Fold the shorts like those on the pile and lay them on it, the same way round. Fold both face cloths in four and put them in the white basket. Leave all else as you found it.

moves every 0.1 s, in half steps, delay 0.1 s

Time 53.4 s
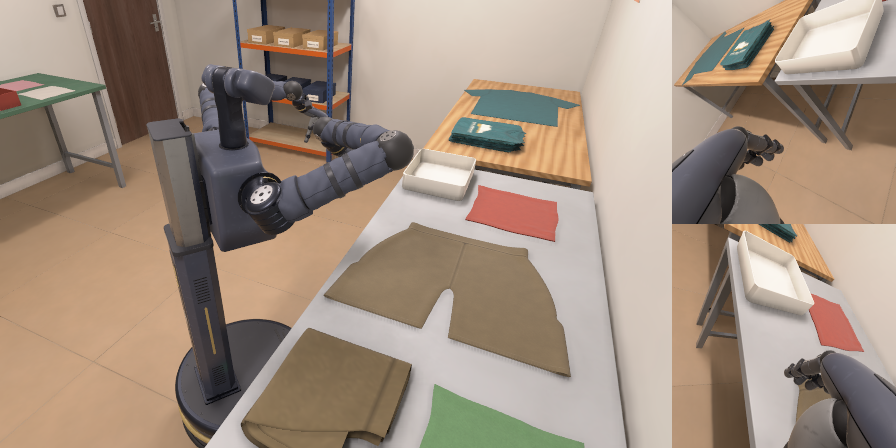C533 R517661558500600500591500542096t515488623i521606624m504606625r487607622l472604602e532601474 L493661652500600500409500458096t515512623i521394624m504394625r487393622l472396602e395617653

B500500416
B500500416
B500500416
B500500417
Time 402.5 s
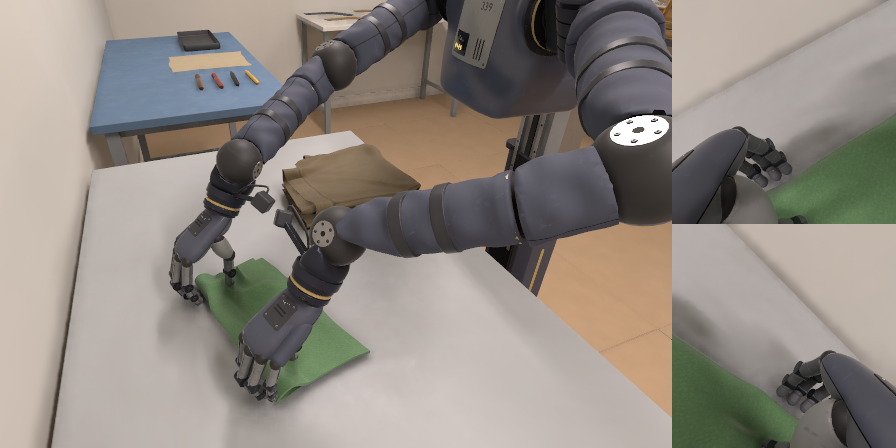C534 R447628388508600498422505437051t515513624i521580626m504579625r487575622l472581610e498557474 L479628349500600509578494563050t515487625i521423625m504421625r487421622l471423610e568544336

Li500499500r500499500
Rt500501500
hold
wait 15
R498488500 L498488500
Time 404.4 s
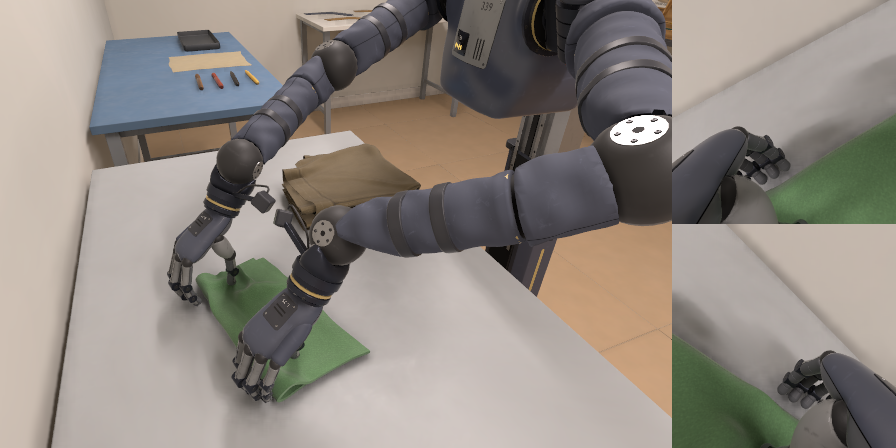C534 R447628388508600498422505437052t515514624i521580625m504580625r487580621l472582609e498557474 L479628349500600509578494563051t515486624i521420625m504420625r487420622l473418609e568544336

R498478498 L498476498498500502500
R498470498 L498470498
R498468500498500502500 L498468498
R498464500 L498466500
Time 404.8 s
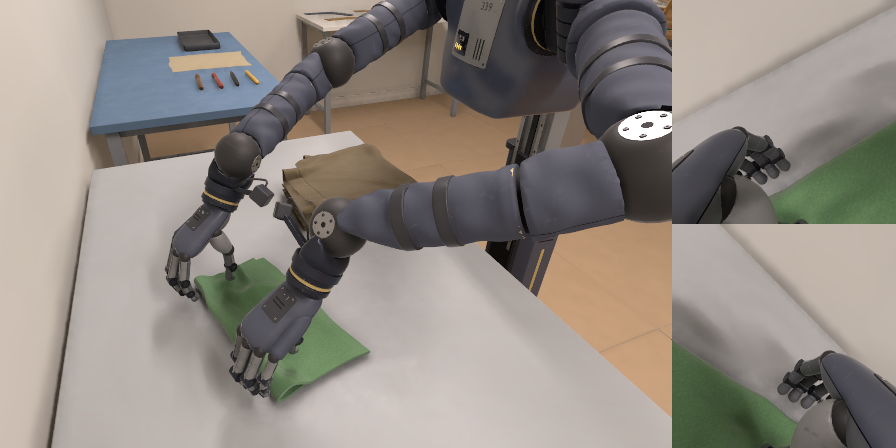C534 R447623388508600498422505437052t515514624i521580625m504580625r487580621l472582609e495555476 L479623348499600508578495563051t515486624i521420625m504420625r487420622l473418609e569542335

R500464502 L500464502498500502500
R504460504498500502500e476480524 L504460504
R508456508 L510456508498500502500
R516452514498500502500 L516452512498500504500
